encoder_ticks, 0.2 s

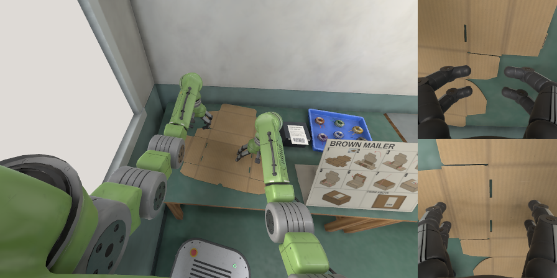R joints -15 6 47 52 48 -131 -27, 544 -76 818, 0 0 -100, 0 100 0, 126, tips 18 -74 147, 18 74 147, -18 74 147, -18 -74 147. L joints 5 41 11 50 52 -129 -44, 650 221 847, -1 -9 -100, -6 99 -9, 46, tips 18 31 131, 18 -31 131, -18 -31 131, -18 31 131. Torso joints 685. Base. Camera 106 20 1522, 57 16 -81, 26 -96 0
1880,2111,2585,2635,2592,553,1737,126,18,-74,147,18,74,147,-18,74,147,-18,-74,147,2100,2513,2176,2621,2636,578,1553,46,18,31,131,18,-31,131,-18,-31,131,-18,31,131,685,0,0,2048

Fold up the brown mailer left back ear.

1880,2111,2585,2635,2592,553,1737,126,18,-74,147,18,74,147,-18,74,147,-18,-74,147,2098,2544,2113,2589,2570,682,1448,46,18,31,131,18,-32,131,-18,-32,131,-18,32,131,685,0,0,2048
